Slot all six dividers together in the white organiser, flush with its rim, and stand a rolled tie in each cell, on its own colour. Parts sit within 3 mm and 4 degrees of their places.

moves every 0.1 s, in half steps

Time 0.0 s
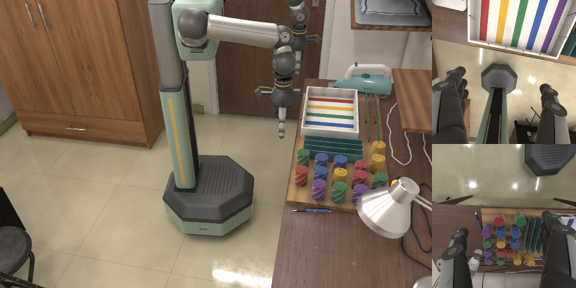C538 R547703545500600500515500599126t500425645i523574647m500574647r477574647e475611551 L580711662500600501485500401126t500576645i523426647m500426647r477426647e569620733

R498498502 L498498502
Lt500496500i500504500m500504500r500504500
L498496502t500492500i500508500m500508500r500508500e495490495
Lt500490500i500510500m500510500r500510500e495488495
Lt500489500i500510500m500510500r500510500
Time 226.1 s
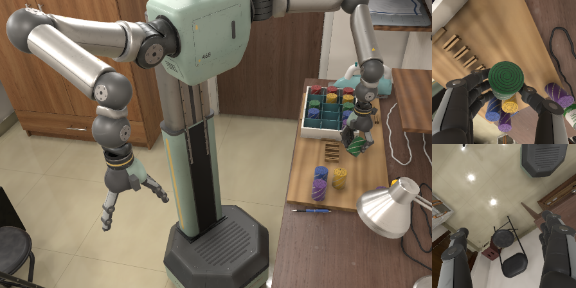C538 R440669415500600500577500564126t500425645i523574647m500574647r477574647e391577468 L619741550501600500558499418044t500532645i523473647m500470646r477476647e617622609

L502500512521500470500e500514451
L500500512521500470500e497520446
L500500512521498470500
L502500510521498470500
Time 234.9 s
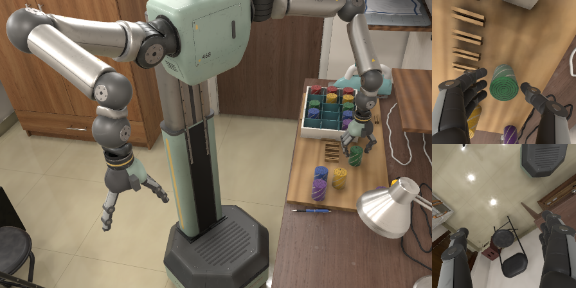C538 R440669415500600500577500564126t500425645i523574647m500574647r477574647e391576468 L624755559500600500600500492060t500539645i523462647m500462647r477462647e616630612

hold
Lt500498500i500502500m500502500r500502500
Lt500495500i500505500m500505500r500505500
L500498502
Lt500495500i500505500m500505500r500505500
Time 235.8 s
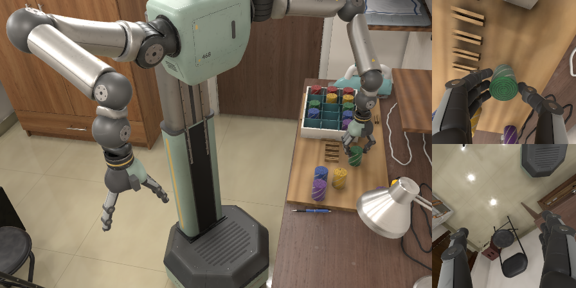C538 R440669415500600500577500564126t500425645i523574647m500574647r477574647e391576468 L624755559500600499600500492046t500532645i523472647m500468647r477471647e616630612

Lt500501500i500506500r500505500
Li500506500r500505500
Li500506500r500505500
Li500506500r500505500
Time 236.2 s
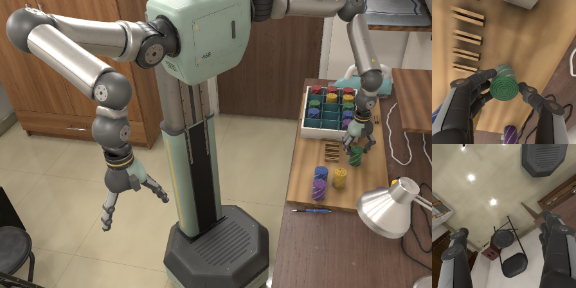C538 R440669415500600500577500564126t500425645i523574647m500574647r477574647e391576468 L624755559500600499600500492048t500534645i523479647m500468647r477476647e616630612

Li500506500r500505500
Li500507500r500506500
Lt500495499i500502499m500502499r500502499
Lt500488498i500504498m500506499r500503499
Lt500482495i500506496m500508498r500506497
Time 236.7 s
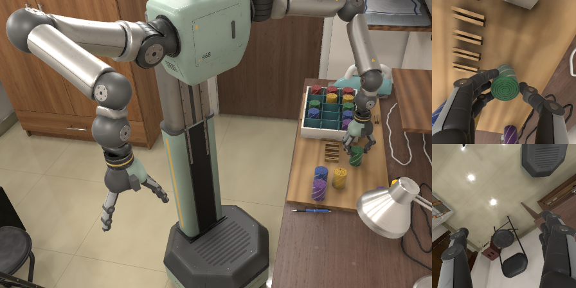C538 R440669415500600500577500564126t500425645i523574647m500574647r477574647e391576468 L624755559500600499600500492046t500534645i523482647m500470646r477479647e616630612

Lt500482495i500508496m500508498r500508497
L498496502i500509497m500509498r500509497
L498480502m500510498
L498456502
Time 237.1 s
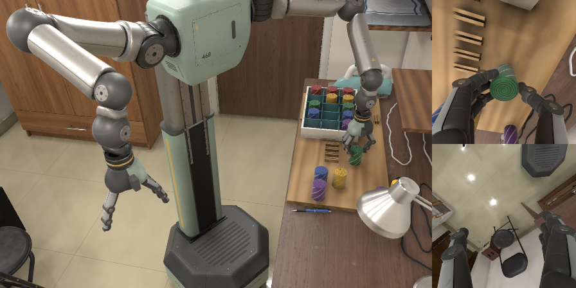C538 R440669415500600500577500564126t500425645i523574647m500574647r477574647e391576468 L624754559500600499600500492044t500532645i523482646m500470646r477479646e616629613

L499428506
L499408516500496500500
L496418547500486500500
L493442578500476502500
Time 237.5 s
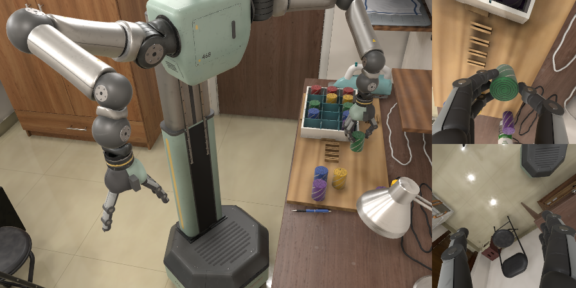C538 R440669415500600500577500564126t500425645i523574647m500574647r477574647e391576468 L624737564500600499600500496044t500532645i523482647m500470646r477479646e615622625

L494468598500472502500
L493484607500470500500
L492494611500468500500
L493498607500468500500
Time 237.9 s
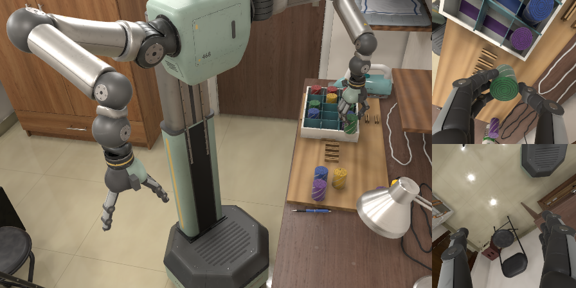C538 R440669416500600500577500564126t500425645i523574647m500574647r477574647e391576468 L622732586500600499598500519044t500532645i523482647m500470646r477479646e606620647

L492500609500468500500
L491500607500468500500
L492500609502468502500e435500573
L491498605500468502500
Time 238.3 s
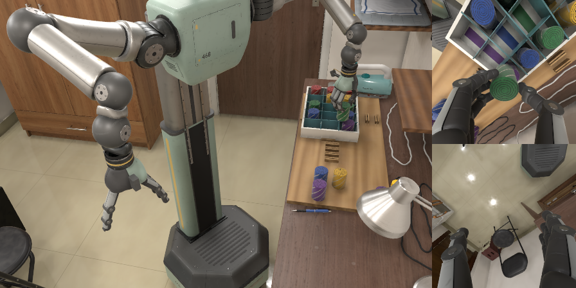C538 R440669416500600500577500564126t500425645i523574647m500574647r477574647e391576468 L621733609500600499591500542044t500532645i523482647m500470646r477479646e593619665

L491500607500468500500
L492502609502468500500
L491510607502468500500e438494545
L492518597500472498500e449500533
